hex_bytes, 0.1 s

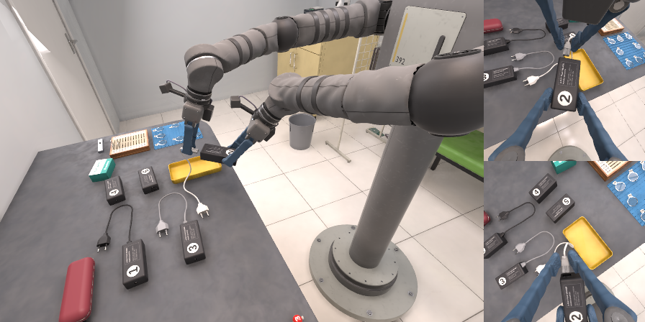R -188 404 605, -35 94 3, 13 1 99, 16. L -62 432 593, -63 77 12, 18 0 98, 49. Camera 562, -4 61 79, 100 7 0

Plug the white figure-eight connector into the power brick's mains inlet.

7E28007FD800800800FFF800800800800800800AFE
